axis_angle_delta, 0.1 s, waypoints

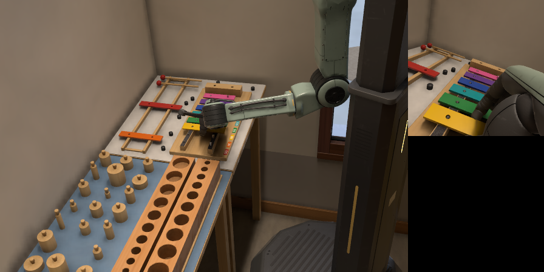R 451 98 789, 41 -6 -91, 35 -91 21, 13, tips 20 34 148, 21 78 150, 8 54 76, -13 52 67. Base. Camera -510 1148 1814, 54 -59 -60, -77 -63 -8

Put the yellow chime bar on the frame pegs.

position: 0.4 0.3 1.5; rotation: -0.87 0.46 0.20 0.7; gripper: 2.2; thumb: 0.0 -0.5 0.0; index: -0.1 0.8 0.0; middle: 0.0 -0.2 0.8; ring: 0.0 -0.3 0.7
base: 0.1 0.0 0.0
